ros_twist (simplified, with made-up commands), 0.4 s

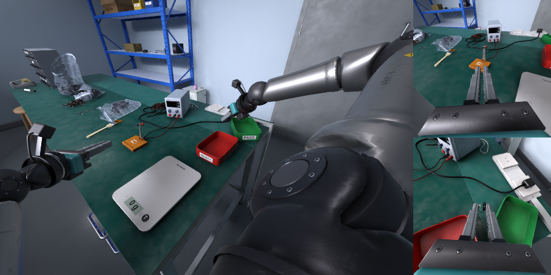R 346 -585 91, 64 -33 -69, -46 -89 0, 18. L 525 -164 117, 51 -80 -32, -85 -53 0, 5. Camera 63 -70 388, 50 -65 -57, -80 -61 0

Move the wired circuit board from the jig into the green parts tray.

right_twist: {linear: {x: -0.128, y: -0.164, z: -0.017}, angular: {x: 0.01, y: 0.04, z: -0.33}}
right_gripper: {position: 0.014}
left_twist: {linear: {x: 0.000, y: 0.000, z: 0.000}, angular: {x: 0.00, y: 0.00, z: 0.00}}
left_gripper: {position: 0.008}
